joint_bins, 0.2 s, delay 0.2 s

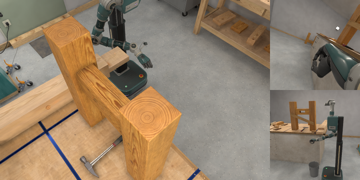R joints -15 23 -35 108 -60 -41 93, 444 -75 806, 58 14 -80, 81 -22 55, 0, tips 17 36 107, 19 52 108, 7 43 69, -10 41 61, -22 40 56. Torso joints 770. Camera 1265 -947 2204, -44 37 -82, 66 75 -1

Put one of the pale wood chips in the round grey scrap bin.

128 128 128 128 128 128 127 0 128 128 128 128 128 128 128 128 128 128 128 128 128 128 128 114
